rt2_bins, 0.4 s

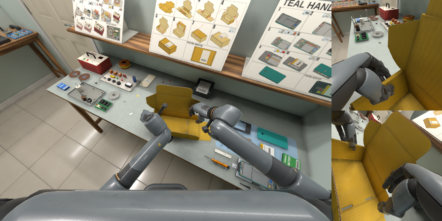R 478 -156 908, 13 6 -99, 87 48 14, 31, tips 16 23 124, 26 71 125, 6 70 124, -15 70 121. L 516 70 858, 42 -31 -85, -46 -88 10, 13, tips 20 -36 121, 25 -66 124, 6 -67 123, -14 -66 121. Base. Head 0 54. Camera 121 0 1470, 58 0 -81, 0 -100 0

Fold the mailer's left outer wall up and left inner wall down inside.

0 130 93 133 131 127 166 172 128 128 128 128 128 128 128 128 128 128 128 128 125 127 126 135 163 148 186 128 134 129 129 123 129 128 126 128 128 128 128 128 128 128 128 128
